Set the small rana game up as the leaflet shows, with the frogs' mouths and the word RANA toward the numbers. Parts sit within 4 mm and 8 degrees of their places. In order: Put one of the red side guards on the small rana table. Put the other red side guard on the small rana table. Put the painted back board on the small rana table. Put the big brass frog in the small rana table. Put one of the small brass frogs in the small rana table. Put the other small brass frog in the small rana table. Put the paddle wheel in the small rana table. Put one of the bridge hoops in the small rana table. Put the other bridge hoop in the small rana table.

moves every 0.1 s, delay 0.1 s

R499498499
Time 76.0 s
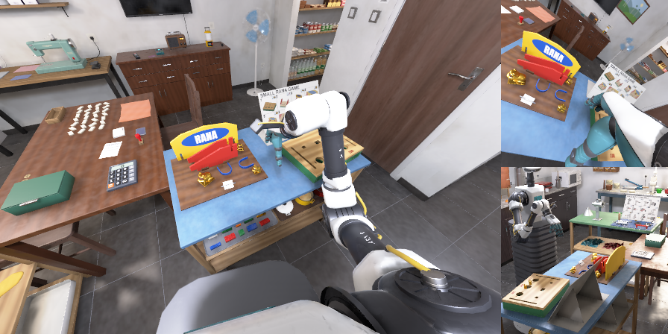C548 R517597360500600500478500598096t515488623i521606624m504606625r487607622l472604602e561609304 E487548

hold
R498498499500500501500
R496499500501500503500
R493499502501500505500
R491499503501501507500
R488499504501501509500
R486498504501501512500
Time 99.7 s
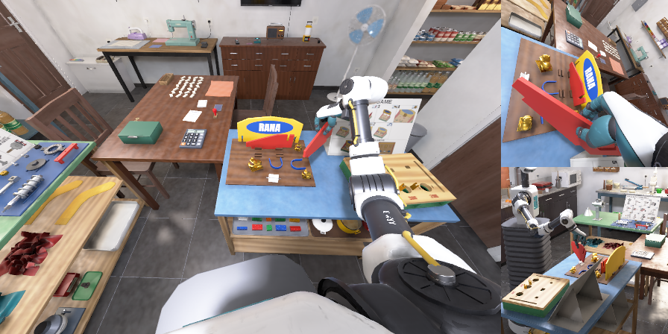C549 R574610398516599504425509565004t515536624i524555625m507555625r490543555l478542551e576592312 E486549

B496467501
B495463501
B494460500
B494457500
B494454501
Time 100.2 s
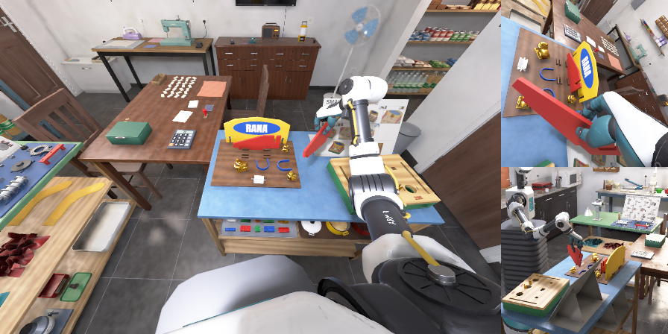C549 R574610398515599504425509565004t515536624i524555625m507555625r490543555l478542551e575592312 E486549

B493452501
B493451501
Ri498492498 B493450501
B493449501
B493448500
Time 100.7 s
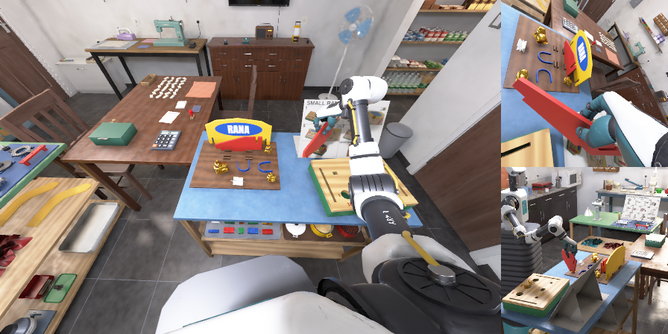C549 R574610398515599504425509565004t516536624i524555626m507555625r490543555l478542551e575592312 E486549

B493448500
B493449501
B493449501
B493451501
B493452501
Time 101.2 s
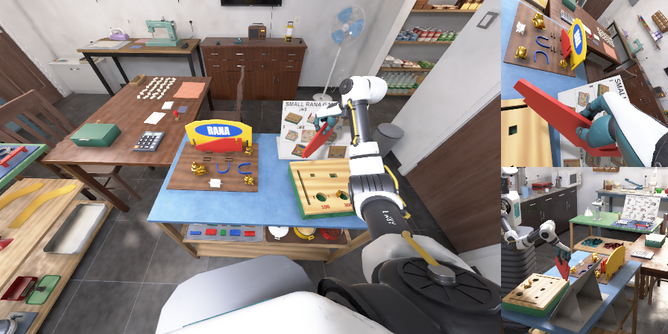C549 R574610398515599504425509565004t516536624i524555626m507555625r490543555l478542551e574592312 E486549

B494455501
B494457500
B494459500
B495462501
B495466501
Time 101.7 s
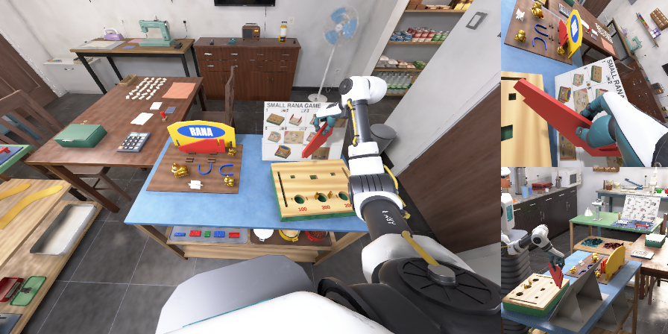C549 R573610398515599504424509565004t516536624i524555626m507555625r490543555l478542551e574593312 E486549

B496471500
B497475500
B497478500
B497483501
B498487501
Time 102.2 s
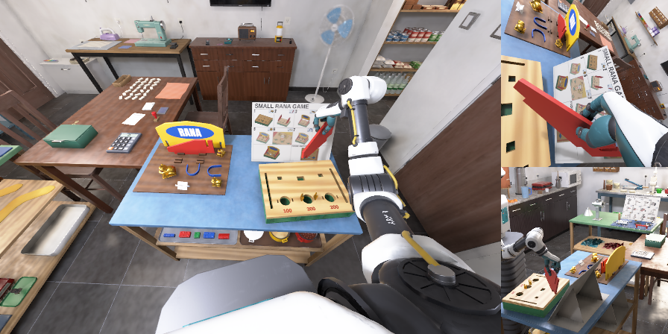C549 R573610398515599504424509565004t516536624i524555626m507555625r490543555l478542551e574593311 E486549

B499492500
hold
hold
hold
hold
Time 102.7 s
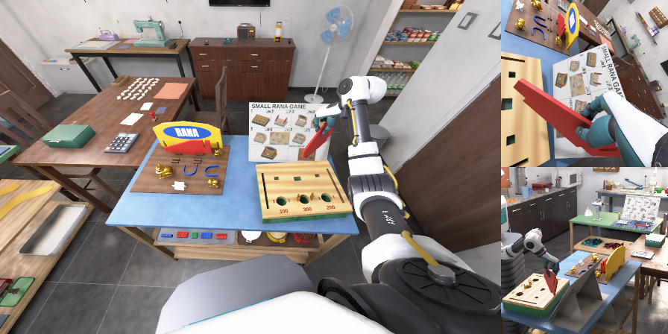C549 R573610398516599504425509565004t516536624i524555626m507555625r490543555l478542551e575593312 E486549

hold
R503502496501497501500
R505505492501493501500
R510510486502488502500
R513512482503484503500
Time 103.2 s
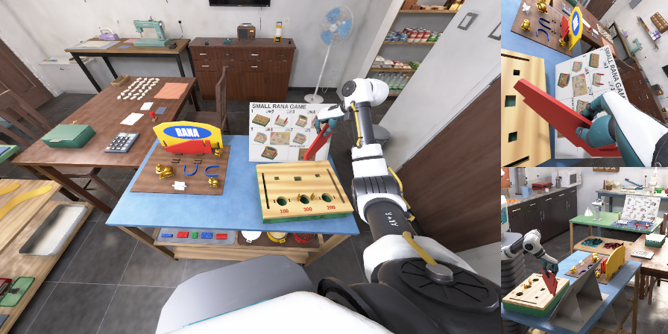C549 R575613396514599507419507559004t516536624i524555626m507555625r490543555l478542551e579593309 E486549

R516515477504482504500
R516515476505481505500
R515514474505481505500
R515514473505481505500
R513513471504481505500
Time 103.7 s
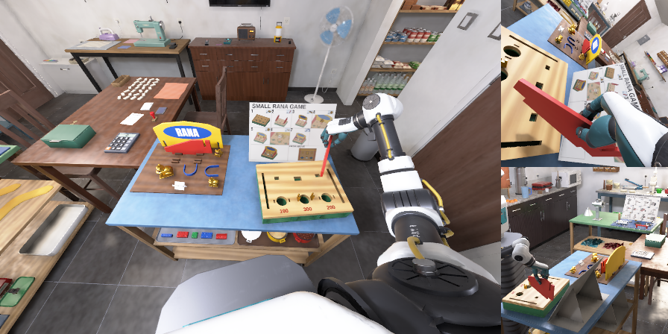C549 R583621386503599517405498531004t516536624i524555626m507555625r490543555l478542551e594591296 E486549

R513512470504482505500
R513510468505482505500
R512509467505482505500
R511508467505482505500
R509507469504484505500
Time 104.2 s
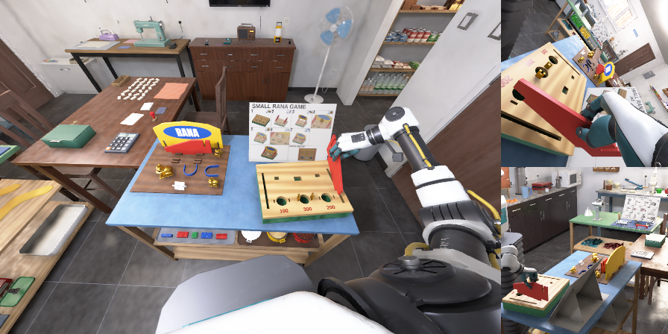C549 R588627372489597524401489501004t516536624i524555626m507555625r490543555l478542551e606584285 E486549

R506506476503488504500
R503505484502492502500
R500506492501496501500
R500507496
R499505499
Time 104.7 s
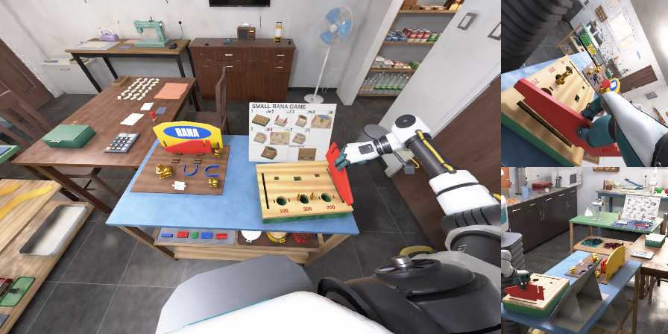C549 R590630365482595526402485488004t516536624i524555626m507555625r490543555l478542551e610581281 E486549

R499502499
hold
hold
R499498499
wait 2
R499498499500499499500
R499499499501498498500
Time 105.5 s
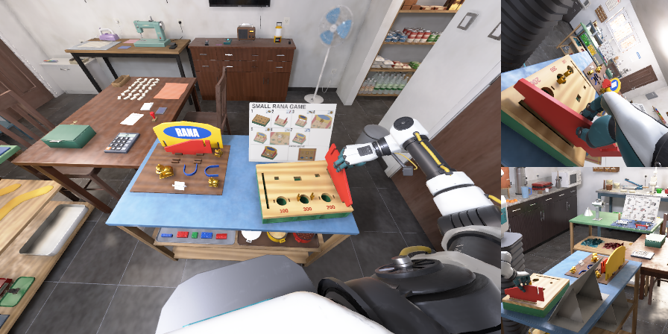C549 R590632365482595525402485488004t516536624i524555626m507555625r490543555l478542551e609581281 E486549

hold
R498499498501499498500
R499500498501499499500
R499502499
R499503499t502517494i499492496m498490494
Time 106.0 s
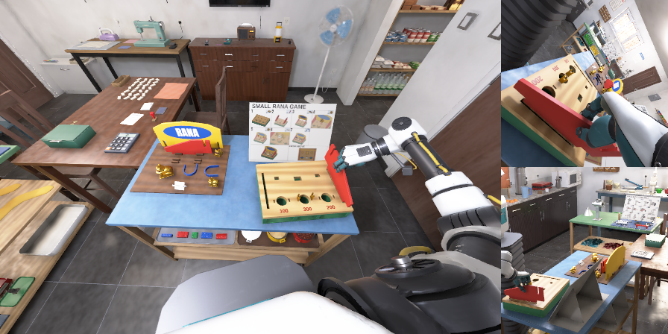C549 R590632365484595526402488485004t516536624i524555626m507555625r490543555l478542551e609582281 E486549

R499503499
R499502497
R499500497
R499500498499500500500
R499501500497500500500m500491496
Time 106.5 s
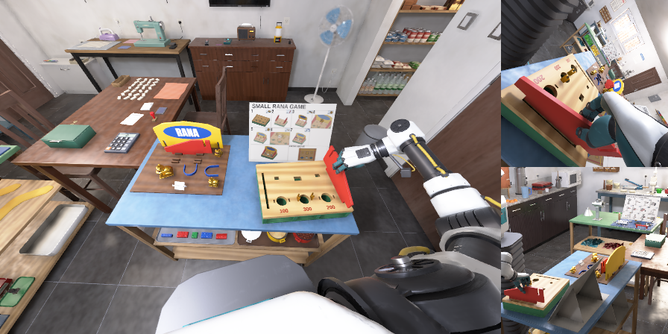C549 R590634364484595526402488485004t515536625i524555625m505554624r490543555l478542551e609583281 E486549

R499502501497500500500
R498503501497500499500
R498503501498500499500
R498503500
hold
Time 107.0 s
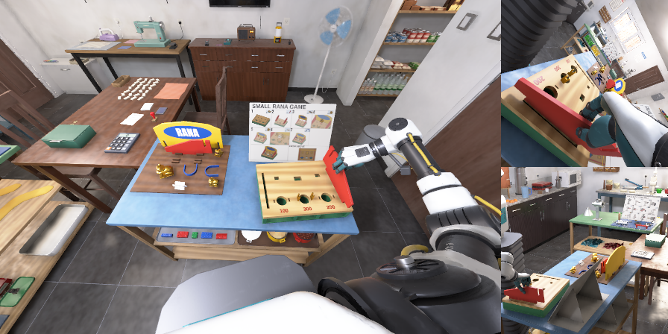C549 R590634365484596523402488486004t516536625i524555625m506554624r490543555l478542551e606585284 E486549

hold
hold
R499499500
R499496500
R499494500
R498493500
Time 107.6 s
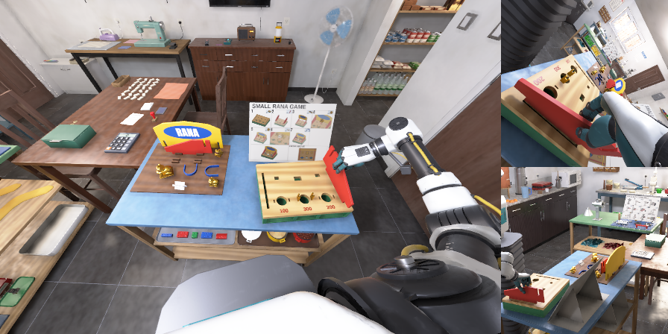C549 R590633365485596522402487486004t516536625i524555625m506554625r490543555l478542551e606585283 E486549

R498493499
hold
R499496498
hold
hold
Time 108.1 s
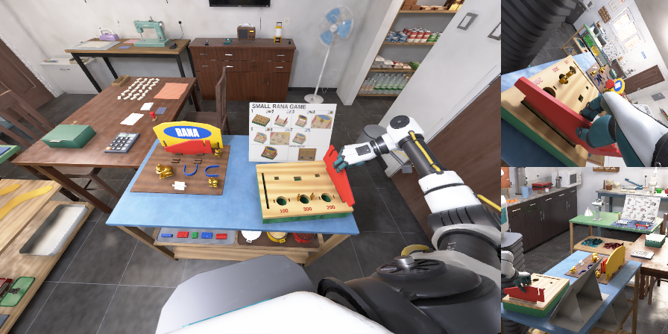C549 R590632365484596522402487486004t516536625i524555625m506554625r490543555l478542551e607584283 E486549

hold
R499498499501500499500
R498498499502501498500
R498497498503501498500
R498497498503501497500
R499498498504501497500
R498498499504501497500
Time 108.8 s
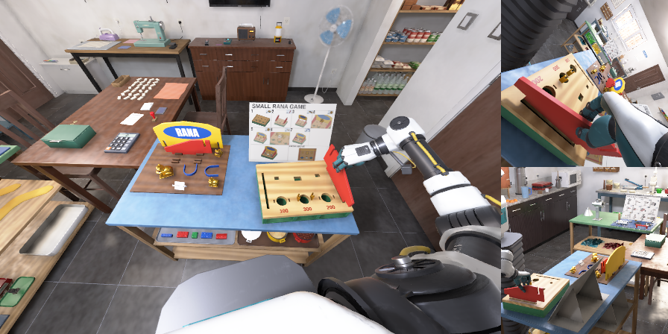C549 R590632365488596526401491486004t516536625i524555625m506554625r490543555l478542551e610581280 E486549

R498498498503501497500
R498498499503500498500
R499500498
R499502499501500499500
R499503499
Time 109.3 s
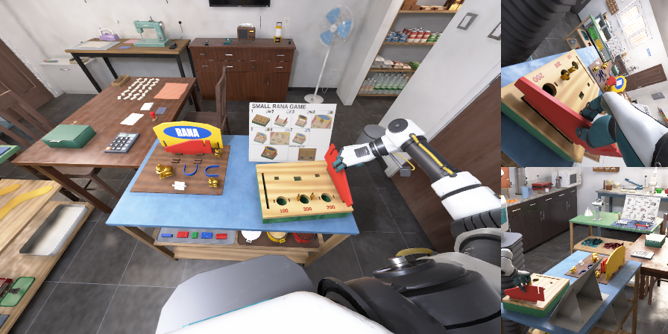C549 R590632365491595530401495487004t516536625i524555625m506554625r490543555l478542551e612578278 E486549

R499503499
R499502497
hold
R499499498498500500500
R499500500497500500500
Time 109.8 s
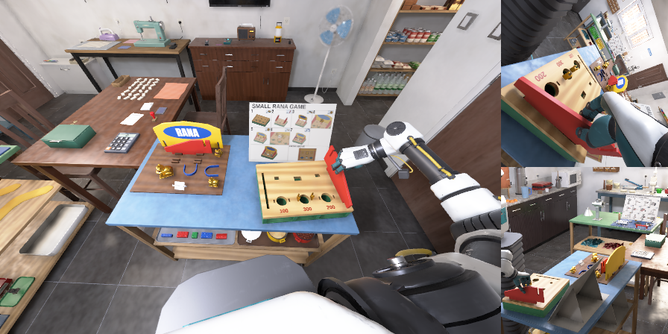C549 R590634364492595530401496487004t516536625i524555625m506554625r490543555l478542551e611579278 E486549

R499501501497500500500
R498501502497500499500
R499500501t501518494
hold
hold
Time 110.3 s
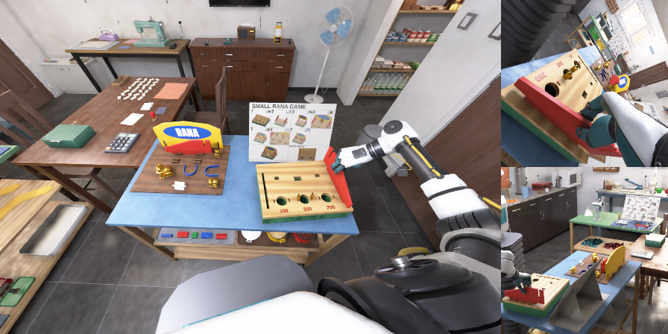C549 R590635365492596526401496487004t516536625i524555625m506554625r490543555l478542551e608583280 E486549

hold
R499501499
R499504499
R499506499
R499505499
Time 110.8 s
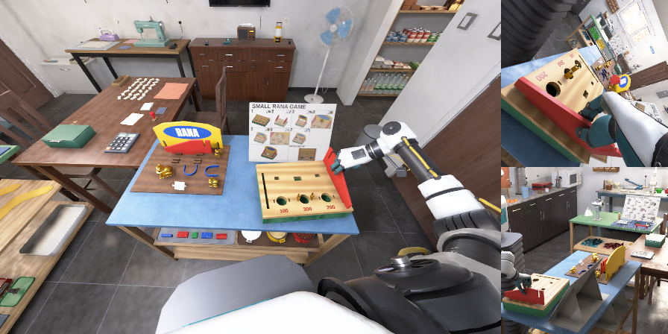C549 R590637365493596526401496487004t516536625i524555625m506554625r490543555l478542551e608585281 E486549

hold
R499500499t500514495i498494498m499493497
Rt500505499i499498500m500498499
Rt500499500i500501500m500501500
Rt500497500i501503500m500503500
Rt501495500i501506500m500505500
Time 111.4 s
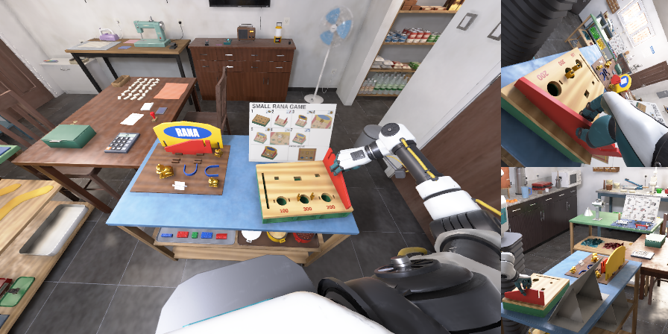C549 R590638365493596526401496487007t515534625i524556626m506555625r490543555l478542551e608585281 E486549

Rt500490499i501512500m500513500r500499504l500498504
Rt500493499i499509500m500510500l500499503
Rt499496500r500498507l501498506
Rr500499503l501499503
Rt500501500l500500502
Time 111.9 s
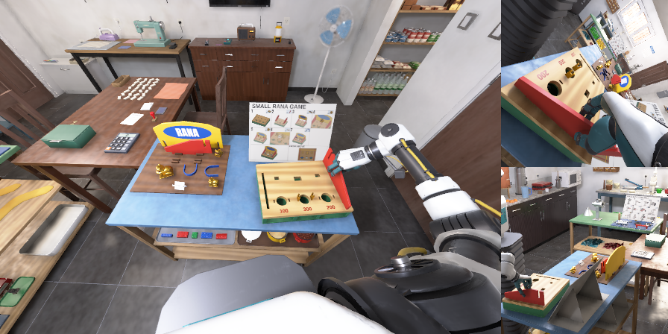C549 R590638365493596526401496487026t515526624i524567625m506567625r490541561l478540555e607585281 E486549

Rr500500502l500500502
R499494498
R500488498
R501481497r500500502l500500502
R501477496
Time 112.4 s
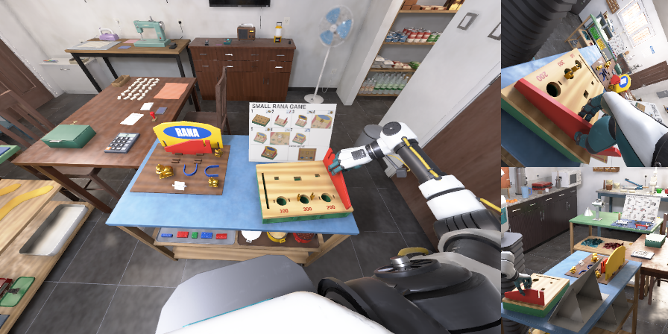C549 R590635365493596526401496487025t515527624i524567625m506567625r490541564l478539558e609582280 E486549

R500478496r500500502
R500483497l501500501
R500490498
hold
R499498499
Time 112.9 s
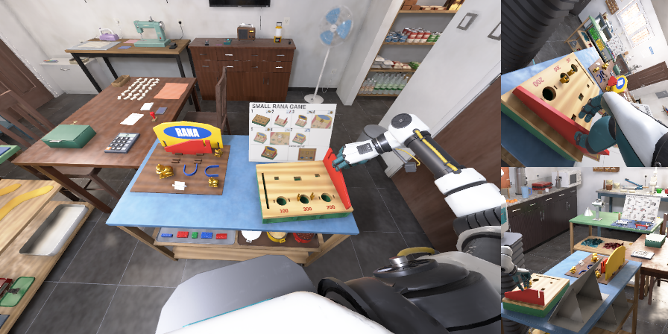C549 R590628364493596526401496487025t515527624i524567625m506567625r490541566l479539560e612576279 E486549

hold
hold
R498495500498502499500t500496500i500503500m500503500
R496491503497505499500
R489487513496511498500t500497500i500503500
R481486522497516498500
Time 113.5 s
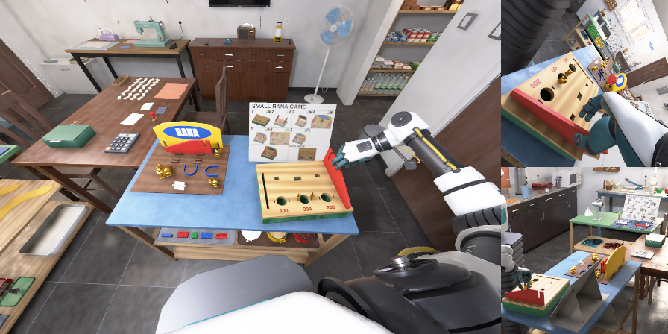C549 R589626366496597523400497494031t515523624i524570625m506570625r490541566l479539560e611578280 E486549

R473487531499519498500
R470489534501519499500
R468491536502520500500
R467493536503520501500
R466496534504520501500
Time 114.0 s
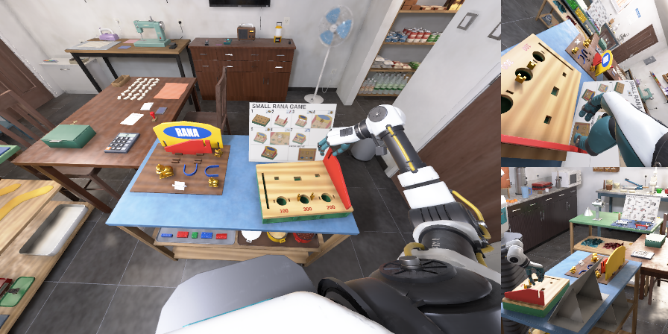C549 R576622382504597523404497526032t515523624i524570625m506570625r490541566l479539560e599592290 E486549

R464498533504519501500
R463501530503520501500
R462503528503520500500
R463505523503519500500
R465506517503516499500
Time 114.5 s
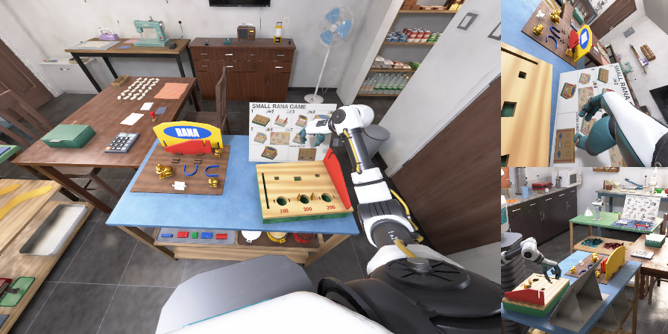C549 R560623397510596525417494555032t515523624i524570625m506570625r490541566l479539560e577605299 E486549

R473507511502513499500
R481505506501509499500
R491503502
hold
hold
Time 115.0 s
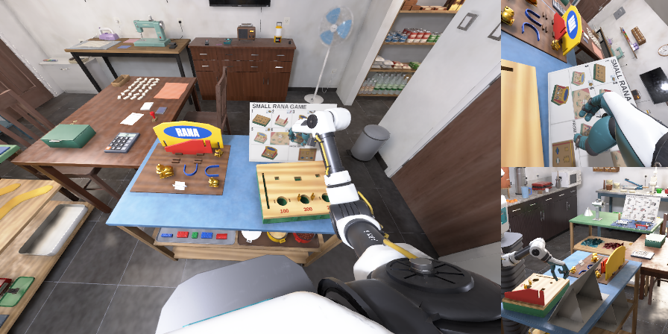C549 R552625400514596525425494566032t515523624i524570625m506570625r490541566l479539560e566610301 E486549

hold
hold
E492499
E469495
E442490
